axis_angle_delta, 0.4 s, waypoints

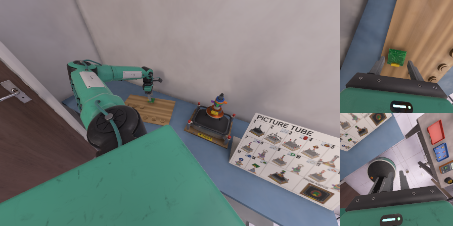R 454 -291 339, 1 0 -100, 17 -99 1, 18. L 334 772 59, 1 -1 -100, -56 -83 0, 66. Base. Head 59 47. Camera 94 70 644, 35 58 -73, 86 -52 0

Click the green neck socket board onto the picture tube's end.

right position: 0.0 0.0 0.0
left position: -0.1 0.0 -3.2
base: 0.0 0.0 0.0
head: -0.2 0.0
